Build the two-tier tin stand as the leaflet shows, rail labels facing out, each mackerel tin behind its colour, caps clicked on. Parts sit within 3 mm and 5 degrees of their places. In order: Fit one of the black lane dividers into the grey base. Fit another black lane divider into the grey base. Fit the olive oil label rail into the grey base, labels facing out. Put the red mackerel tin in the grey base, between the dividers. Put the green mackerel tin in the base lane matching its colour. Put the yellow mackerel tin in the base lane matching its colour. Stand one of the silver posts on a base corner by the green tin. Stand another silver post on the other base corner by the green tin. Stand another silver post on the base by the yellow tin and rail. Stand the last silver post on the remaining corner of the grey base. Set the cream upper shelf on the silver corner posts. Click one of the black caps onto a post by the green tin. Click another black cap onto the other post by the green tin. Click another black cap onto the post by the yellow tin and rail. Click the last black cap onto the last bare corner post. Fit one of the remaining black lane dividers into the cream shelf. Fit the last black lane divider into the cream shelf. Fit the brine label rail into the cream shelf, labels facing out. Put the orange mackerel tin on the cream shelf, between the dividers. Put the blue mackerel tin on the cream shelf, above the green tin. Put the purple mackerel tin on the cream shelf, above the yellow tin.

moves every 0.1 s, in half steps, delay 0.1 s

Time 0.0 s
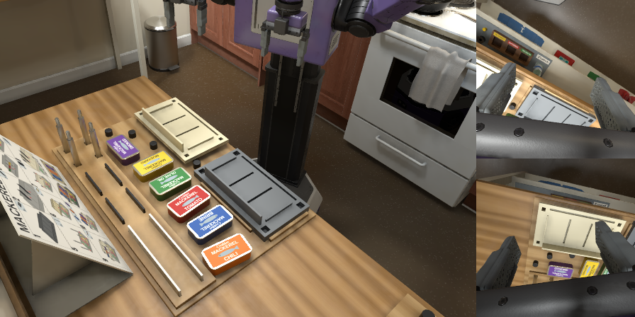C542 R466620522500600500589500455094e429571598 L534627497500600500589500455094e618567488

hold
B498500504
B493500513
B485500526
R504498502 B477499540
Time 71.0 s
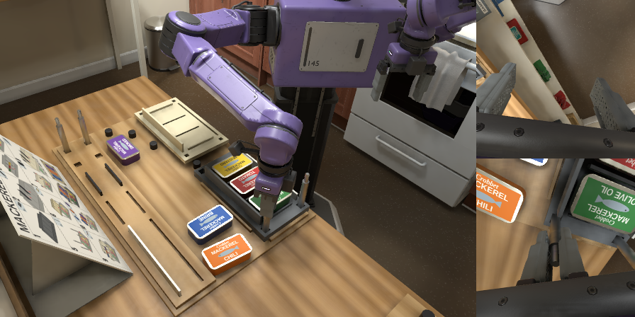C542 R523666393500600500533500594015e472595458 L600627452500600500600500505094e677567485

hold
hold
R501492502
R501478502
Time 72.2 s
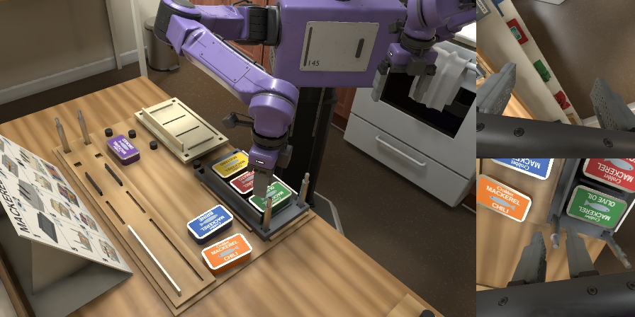C542 R516649397499600501536500593028e469589462 L600627452500600500600500505094e677567485

R360468582505516511500e412508590
R355476585507518512500e414520596
R354484586507518512506e422528598
R354488586507518512500e429538598
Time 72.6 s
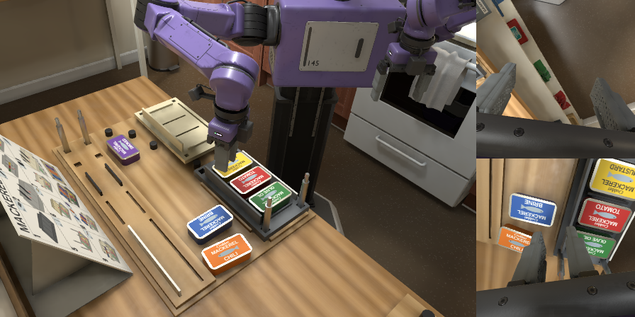C542 R495644409493600503544500590028e455589476 L600627452500600500600500505094e677567485

R354494586507518512500e435550600
R353496589508518514500
R353500589508518514500
R355502588510516513500
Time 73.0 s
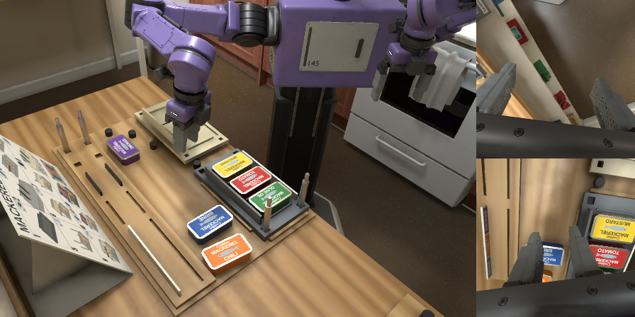C542 R472643423488599507552500585034e445597492 L600627452500600500600500505094e677567485

R370504579509514511500
R395506563508512509500
R419506548505510508500
R436504537504508507500
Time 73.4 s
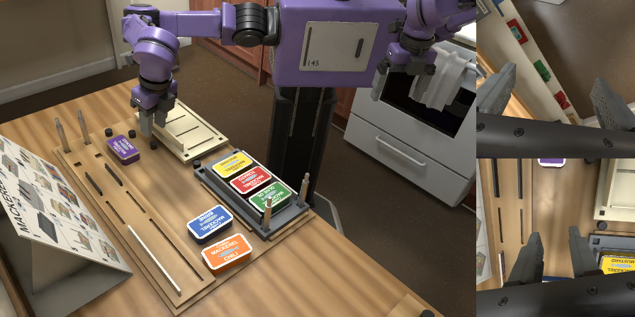C542 R453643435484598512559500581034e439609505 L600627452500600500600500505094e677567485

R441504534504506507500
R438504536503508505500
R424506545506510506500
R409508554507512507500
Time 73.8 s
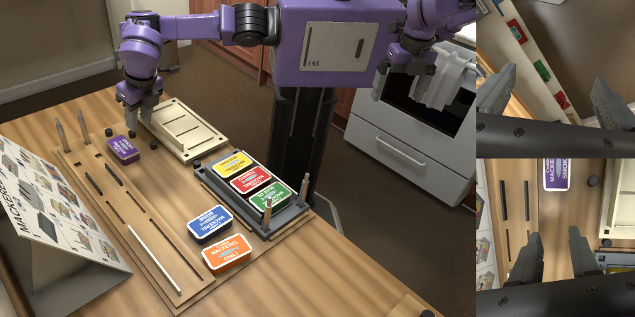C542 R444644441482597515562500578034e439615510 L600627452500600500600500505094e677567485

R394510564507512507500
R378514573506514510500e499500567
R367518581506516510500e502496567
R360524585509518511500e503488562
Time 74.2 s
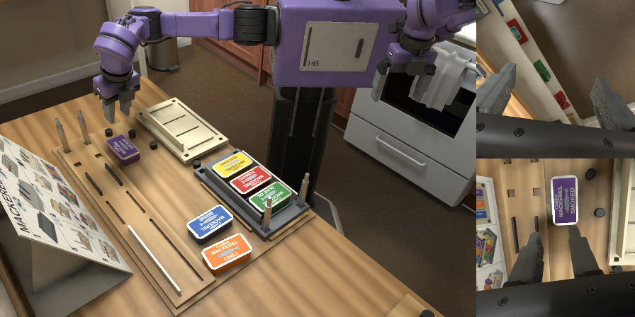C542 R427646451480596519567499574034e438616519 L600627452500600500600500505094e677567485

R360530585509516511500e505490553
R365540582509516511500e507500545
R387548568508512509500
R417552549506510506500
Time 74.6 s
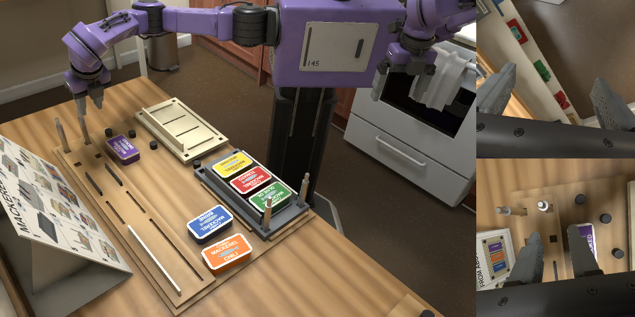C542 R406650464477594526574499567034e439615529 L600627452500600500600500505094e677567485

R450544529
hold
R492512505499500503500
R498504501
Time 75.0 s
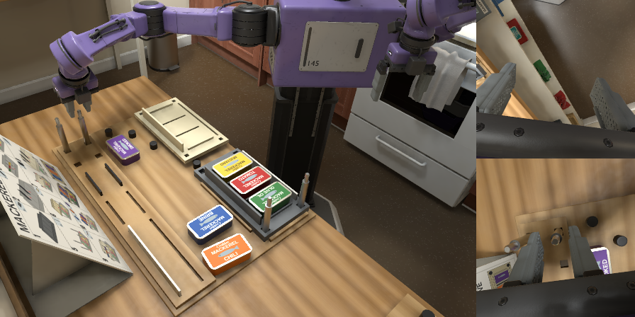C542 R397657469477593529576499565034e440616531 L600627452500600500600500505094e677567485

hold
hold
hold
R500520500
R502538499
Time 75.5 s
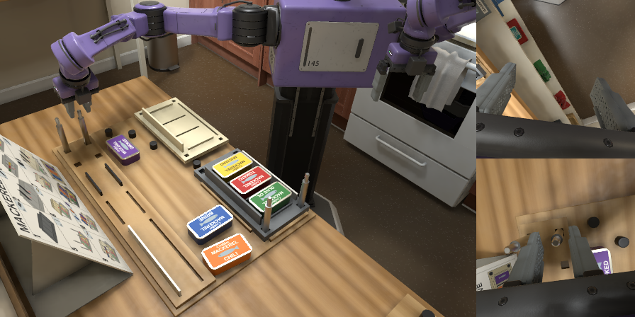C542 R397657469476593528576500565034e440617531 L600627452500600500600500505094e677567485

R500552500
R500554500
R500540500
hold
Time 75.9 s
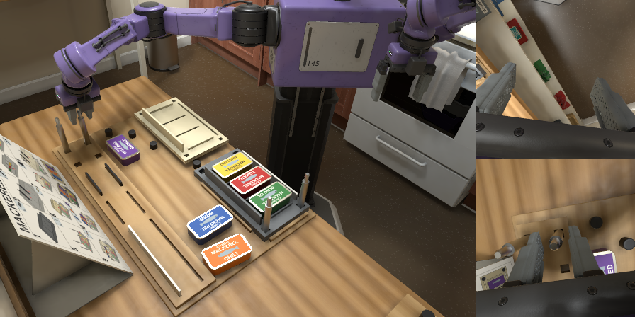C542 R397664469476593529576500565034e440618532 L600627452500600500600500505094e677567485

hold
R502502499500500500466
R500500500
hold
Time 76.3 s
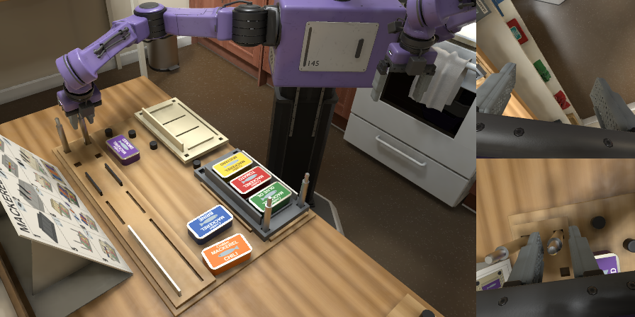C542 R397667469476593528576500565026e440618532 L600627452500600500600500505094e677567485

hold
hold
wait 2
Re501514497
hold
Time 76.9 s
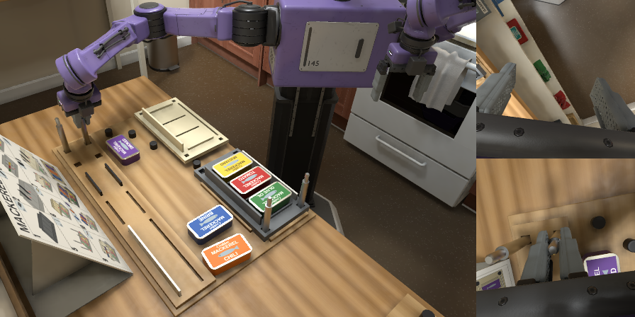C542 R397667469476593529576500565015e440618532 L600627452500600500600500505094e677567485

R500498500e501524494
R500486500e501512497
R504470500e500500500
R519448504e500486507
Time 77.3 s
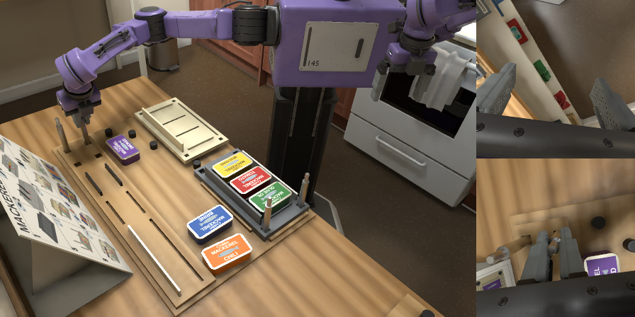C542 R397666469476593529576500565015e440621532 L600627452500600500600500505094e677567485

R541434510e502480518
R578430520e505470535
R614436528
R641448530
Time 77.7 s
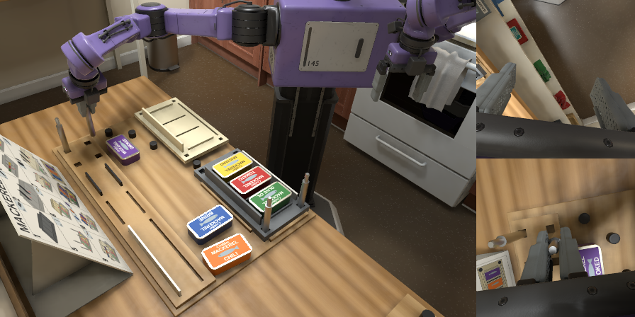C542 R404656471475593528576501565015e441619534 L600627452500600500600500505094e677567485

R659458528
R667470523
R670478516
R671486509
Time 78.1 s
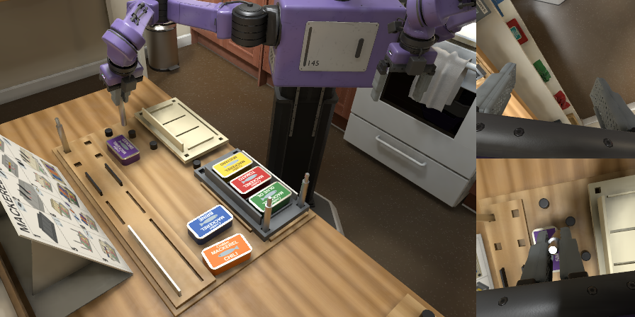C542 R428650474474593528576501565015e443611542 L600627452500600500600500505094e677567485

R674492503
R674496495
R674502488
R672506480
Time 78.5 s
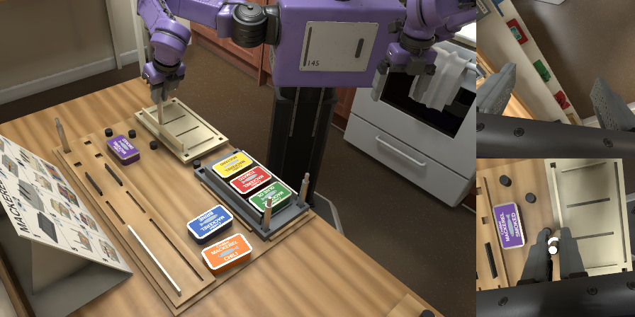C542 R455648474474593528576501565015e443602539 L600627452500600500600500505094e677567485

R663510474
R626512478
R582510484
R547506492
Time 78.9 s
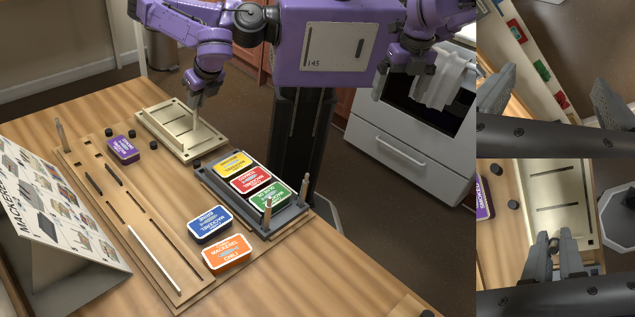C542 R478649470474592529576501565015e439602521 L600627452500600500600500505094e677567485

R530504495
R525504494
R525504494
R524504492
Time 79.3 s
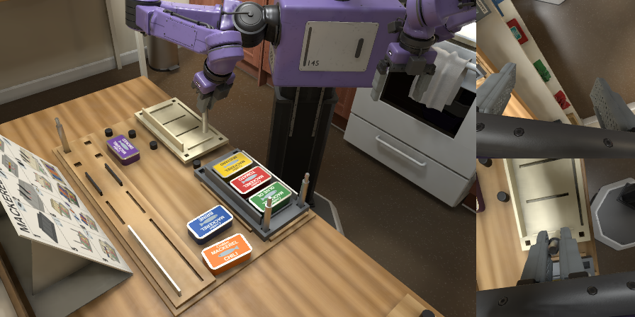C542 R483650469475593528576500565015e439605514 L600627452500600500600500505094e677567485

R522504493
R520504495
R520504495501500497500
R522504493
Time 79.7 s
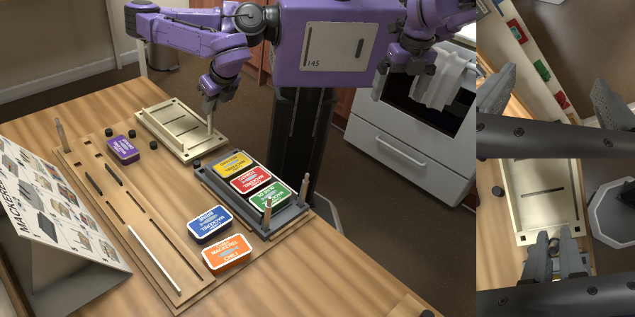C542 R486651468476593529576500565015e439608509 L600627452500600500600500505094e677567485

R522504493
R522502493500500500500e502520473
R522502493e505504471 Le498496501
R522502493e505498471
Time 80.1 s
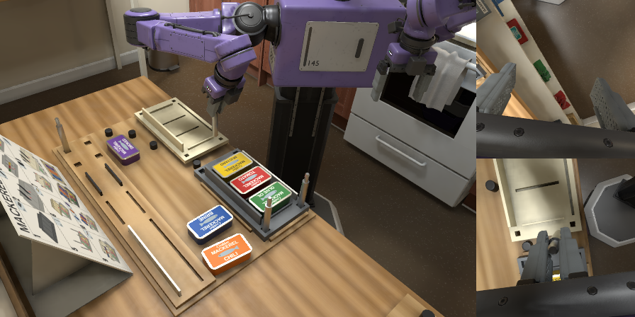C542 R490652466477593529576499565015e439612505 L600627452500600500600500505094e677567485

R546514483e515498441 Le498498501
R580530469e529502399
R588544464e536504391
R574550468e533508413
